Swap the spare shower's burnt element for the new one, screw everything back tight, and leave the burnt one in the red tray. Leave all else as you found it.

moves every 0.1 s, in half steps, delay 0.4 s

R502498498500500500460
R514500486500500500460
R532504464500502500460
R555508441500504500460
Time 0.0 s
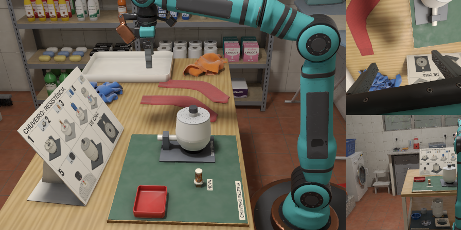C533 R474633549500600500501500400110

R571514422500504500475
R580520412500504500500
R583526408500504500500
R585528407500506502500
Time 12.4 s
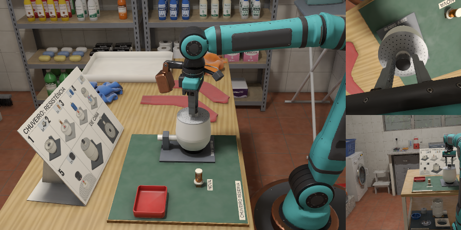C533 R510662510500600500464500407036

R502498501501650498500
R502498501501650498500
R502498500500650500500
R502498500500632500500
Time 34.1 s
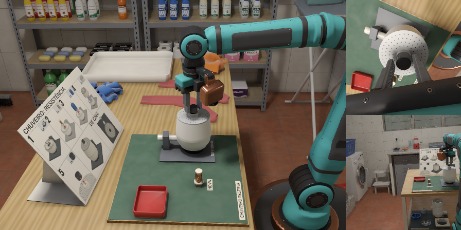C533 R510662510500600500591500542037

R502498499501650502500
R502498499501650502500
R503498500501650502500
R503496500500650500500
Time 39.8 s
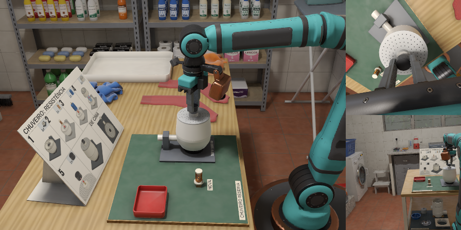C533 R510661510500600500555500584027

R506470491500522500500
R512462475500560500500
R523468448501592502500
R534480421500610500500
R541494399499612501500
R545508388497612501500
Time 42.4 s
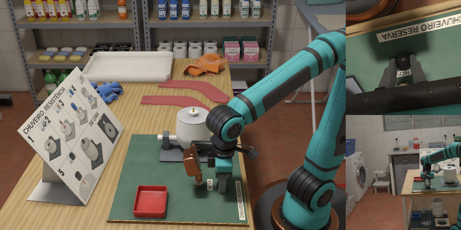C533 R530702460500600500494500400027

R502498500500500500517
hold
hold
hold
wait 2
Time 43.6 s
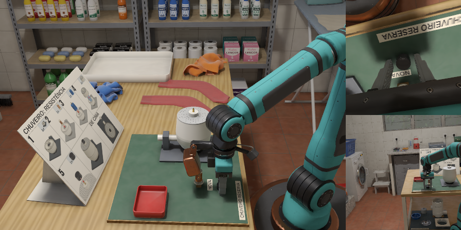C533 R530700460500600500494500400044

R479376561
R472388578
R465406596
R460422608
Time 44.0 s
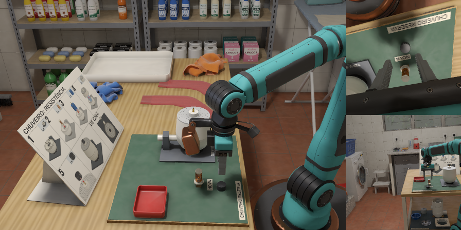C533 R529681463500600500494500400048

R457440619
R453456625
R451472629
R451482629
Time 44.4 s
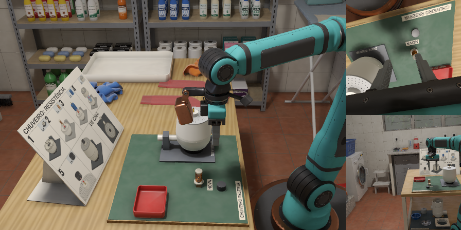C533 R524663475500600499494499400048

R457490619
R464494600
R478500567
R488500537
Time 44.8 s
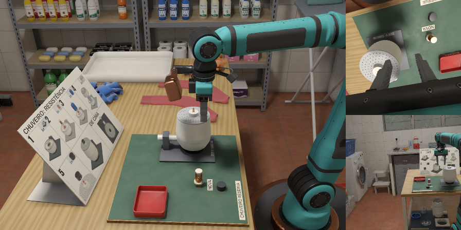C533 R516656494500600499494499400048

hold
hold
hold
hold
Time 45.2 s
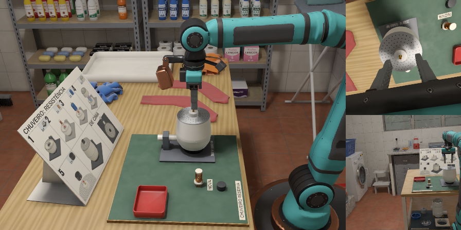C533 R511655509500600499494499400048

R502520500
R502540500
R502556500
R502556500
R502540500
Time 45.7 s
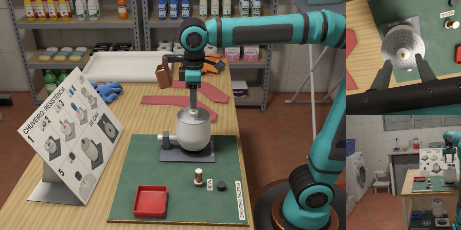C533 R510656510500600500494500400048

hold
hold
R502500500500500500460
R502498500500500500460
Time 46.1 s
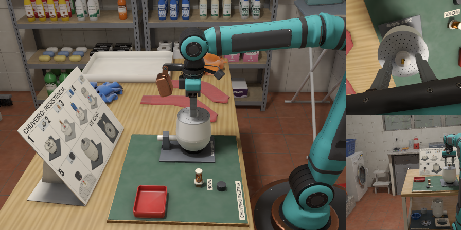C533 R510664510500600500494500400048

R502498500500500500465
hold
hold
hold
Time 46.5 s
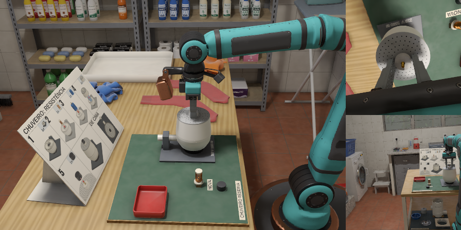C533 R510666510500600500494500400031

R502486500
R502470500
R502442500
R502416500
R502388500
R500374498
R493390484
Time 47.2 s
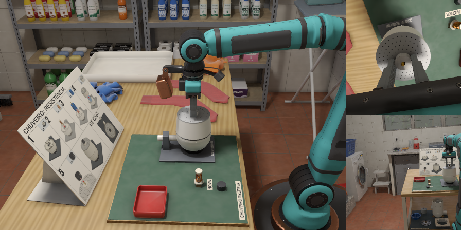C533 R510664510500600500494500400031

R480420467
R458462436
R439492409
R428518390
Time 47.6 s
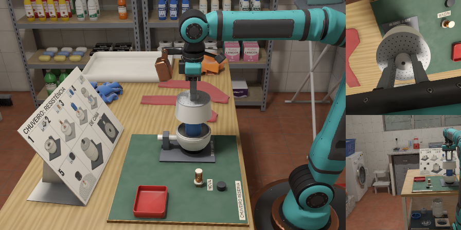C533 R510647510500600500494500400031

R428540386
R432564394
R441586405
R450606423
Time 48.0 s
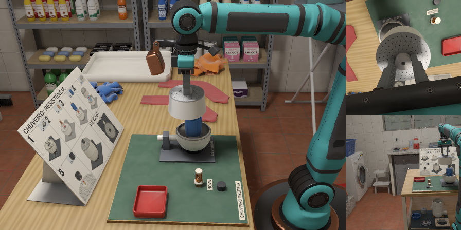C533 R503640500500600501495501400031

R460622438
R474634457
R482638471
R491628484
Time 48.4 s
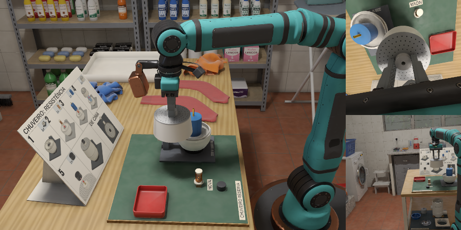C533 R492651483501600501495501400031

R498610492
R502582498
R502556500
R502530502
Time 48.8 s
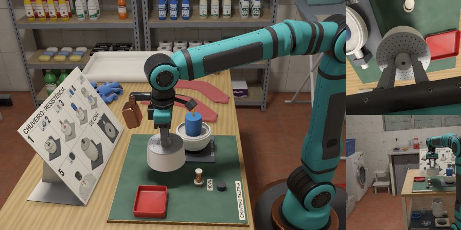C533 R487672476501600500495500400031

hold
hold
hold
hold
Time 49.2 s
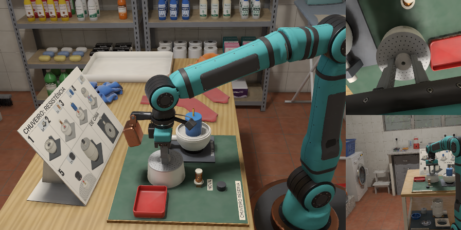C533 R487686475500600500494500400031

hold
hold
hold
hold
R502500502500500500517
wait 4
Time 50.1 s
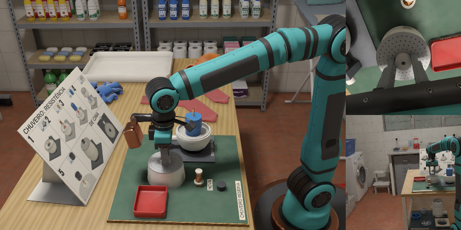C533 R487687475500600500494500400031

hold
R502470502500512502500
R502442504500528502500
R509410509500568500500
R514396519500606500526
R525394534500634500500
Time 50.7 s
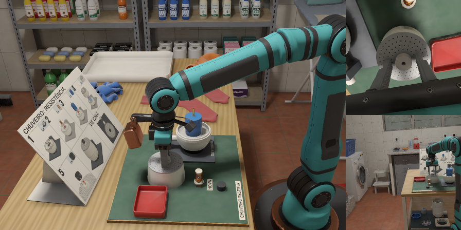C533 R487687475500600500494500400048

R536398551500646500500
R546412568500650500500
R555428580500650500500
R562446590500650500500
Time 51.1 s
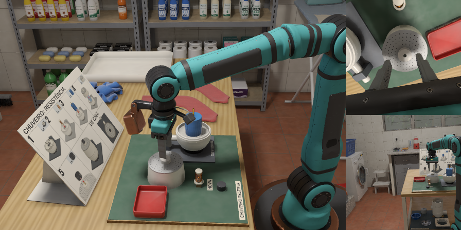C533 R488676476500600500466500406061

R566460595501650498500
R567474598500650498500
R566484597500650498500
R559492587500650498500
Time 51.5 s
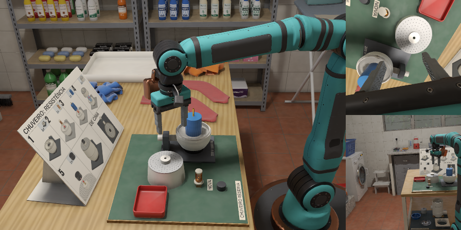C533 R494661486499600500408499461074

R552496573502644499500
R535498546502604499500
R519500524501560498500
hold
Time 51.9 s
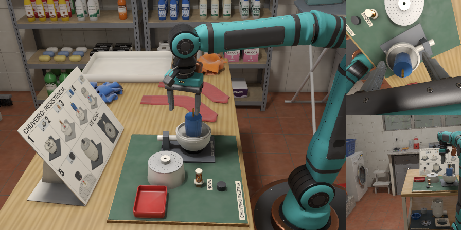C533 R504656501500600499409500542074

hold
hold
hold
R503520499
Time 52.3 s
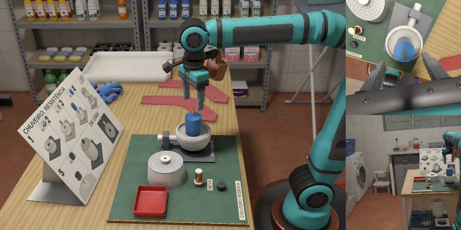C533 R510656510500600500453500588074

R503544499
R504572500
R504584502
R504582502
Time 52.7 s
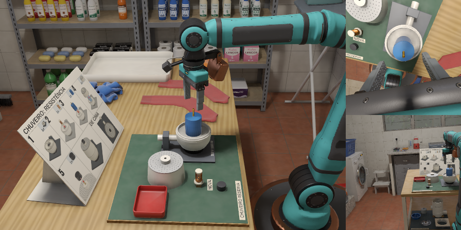C533 R510656510500600500456500590074

R502568501
R501544498
R503522499
hold
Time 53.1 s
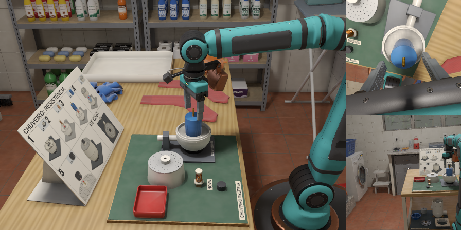C533 R510667510500600500456500590074

R502500501500500500460
R502498501500500500460
R502498501500500500460
R503498499500500500490
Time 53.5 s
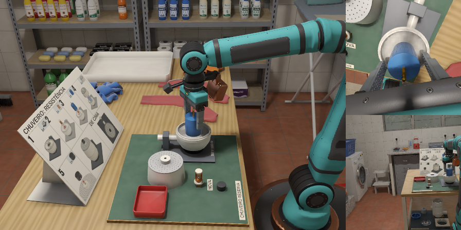C533 R510674510500600500456500590074

R503498499500500500490
R503498499500500500490
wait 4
R503496499500482500500
R503496499500462500500
R503496499500422500500
R503496499500388500500
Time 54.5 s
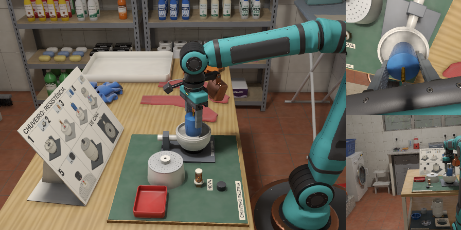C533 R510674510500600500456500590055

R501496498500362500500
R501496499500352500500
R502496499500348500500
R504496499500348500500
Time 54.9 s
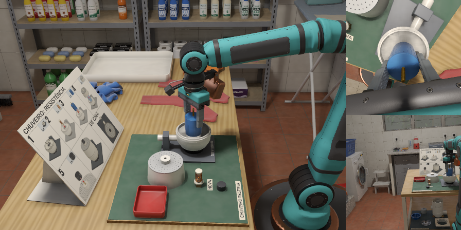C533 R510674511500600500436500577055

R504496497500348500500
R502496498500348500500
R502496499500348500500
R503496499500348500500
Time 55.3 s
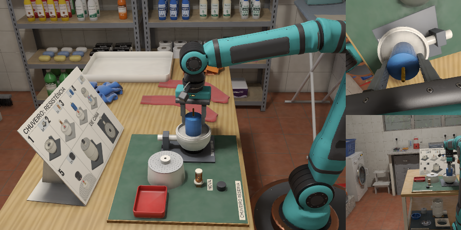C533 R510674511500600500400500507055

R504498498500350500500
R504498499500350500500
R504498498500350500500
R504498499500348500500
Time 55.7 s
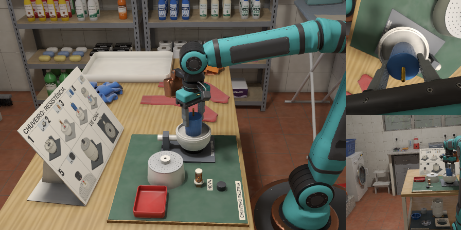C533 R510674511500600500428500430055

R504498500500348500500
R504498499500348500500
R504498499500348500500
R503498499500348500500
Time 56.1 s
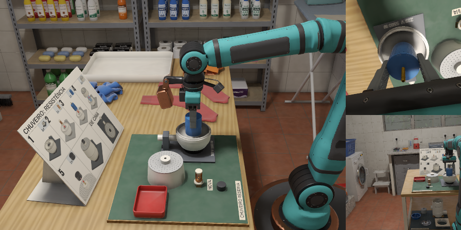C533 R510674510500600500503500400055

R503498500500348500500
R503498501500350500500
R504500500500350500500
R504500499500350500500
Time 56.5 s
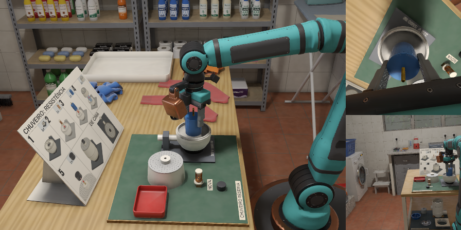C533 R510674510500600500577500436055

R502500500500350500500
R502500500500358500500
R503500499500396500500
hold
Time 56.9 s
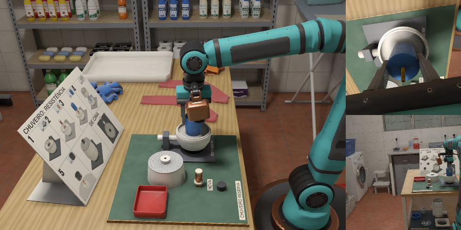C533 R510674510500600500599500514055

R503500500500476500500
hold
hold
hold
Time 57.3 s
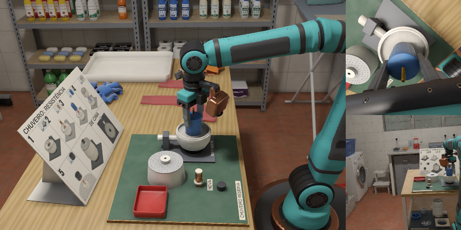C533 R510674510500600500565500576055

R503500500500502500500
R503500500500502500510
hold
hold
hold
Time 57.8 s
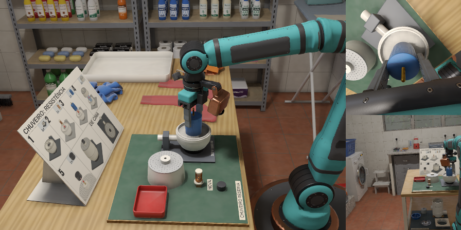C533 R510674510500600500560500580055

R502498499500510500500
R502496499500524500500
R502496499500556500500
R501496502500594500500
R501498501500624500500
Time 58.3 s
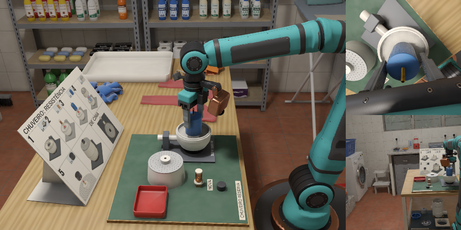C533 R511674510500600500561500579065

R502498501500642500500
R503498499500648500500
R502498499499650502500
R502498500500650502500
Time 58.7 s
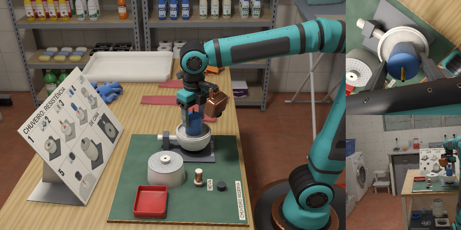C533 R511674510500600500579500562065

R502498500500650502500
R502498499500650500500
R502498499500650500500
R503498500500650500500
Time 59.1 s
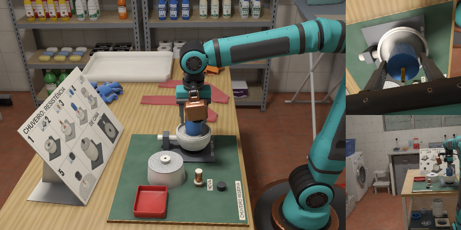C533 R510674510500600500599500487065

R502498501500650500500
R502498501500650500500
R502498500500650502500
R502498500500650502500
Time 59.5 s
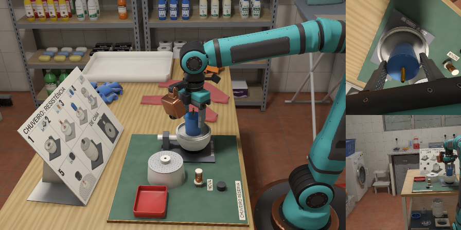C533 R510674510500600500557500418065

R502498500500650500500
R502498499500650500500
R502498499502650499500
R503498500501650498500
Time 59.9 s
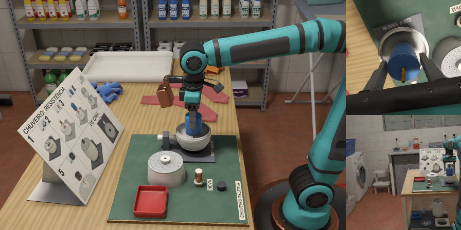C533 R510674510500600500477500403065

R503498499500650500500
R502498501500650500500
R502498500500650500500
R502498500500650500500
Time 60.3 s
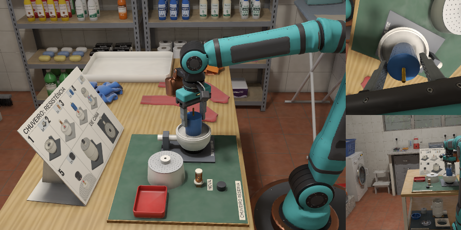C533 R510674510500600500412500452065

R502498499500650500500
R502498499500624500500
R500498500500580500500
hold
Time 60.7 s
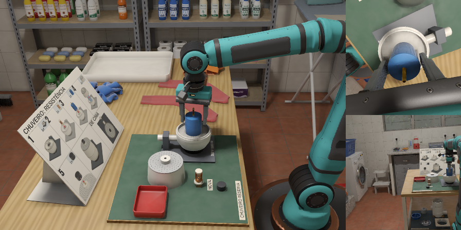C533 R511674510500600500406500533065

R502498501
R502498501498502499460
R503498499500500500460
R503498499500500500460
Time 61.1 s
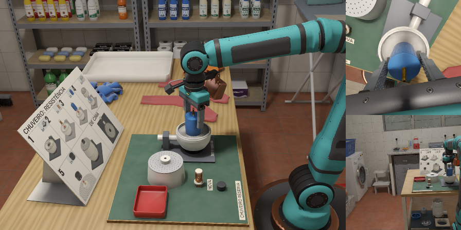C533 R511674510500600500451500587065

R503498499500500500490
R503496499500490500490
R503496499500476500490
R503494499500444500500
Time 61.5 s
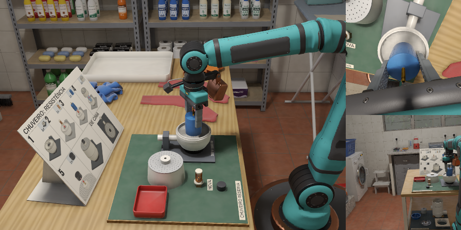C533 R510674510500600500456500590055

R503494499500406500500
R503494499500376500500
R503494500500358500500
R502494499500352500500
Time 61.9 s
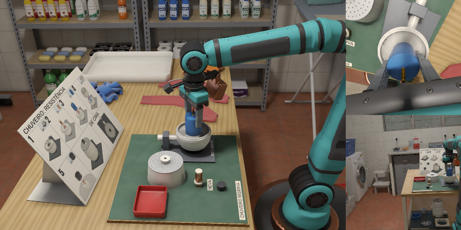C533 R510674510500600500450500586055

R504494498500348500500
R504496499500348500500
R504496498500348500500
R502496498500350500500
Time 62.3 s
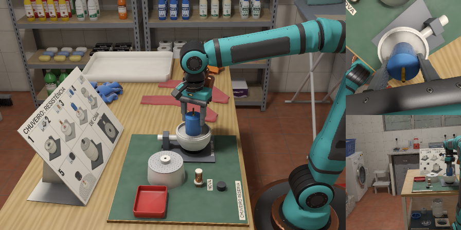C533 R510674510500600500407500537055

R503496499500350500500
R503496499500350500500
R503496500500348500500
R504496499500348500500
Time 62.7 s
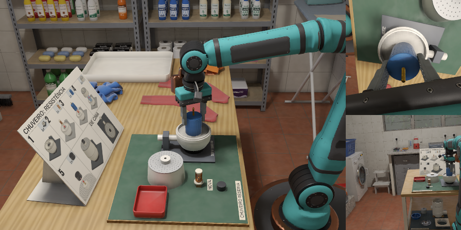C533 R510674510500600500410500456055

R504496498500348500500
R504496499500348500500
R504496500500350500500
R502498499500350500500
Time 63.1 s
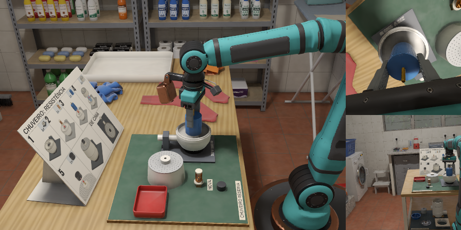C533 R510674510500600500472500404055

R503498499500350500500
R503498500500348500500
R503498500500348500500
R502498499500348500500
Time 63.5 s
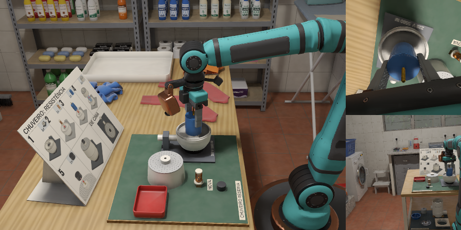C533 R510674510500600500553500415055

R502498499500350500500
R502498500500350500500
R502498500500350500500
R503498499500374500500
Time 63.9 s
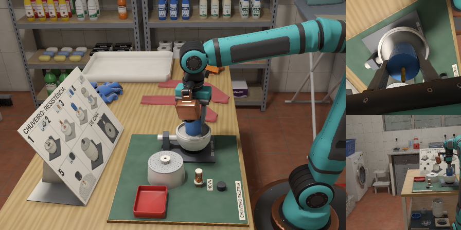C533 R510673510500600500598500483055

R503498499500418500500
hold
hold
hold
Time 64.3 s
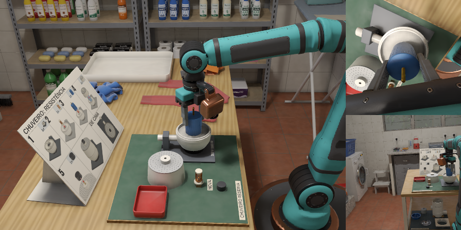C533 R510673510500600500579500561055

hold
R503500500500500500510
hold
hold
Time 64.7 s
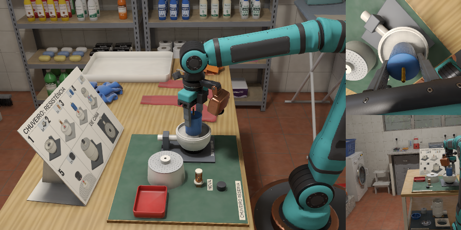C533 R510673510500600500561500579055

R502498499
R502498499498502501500
R502496499498516501500
R503496500500538500500
R503496500500576500500
R501496501500610500500
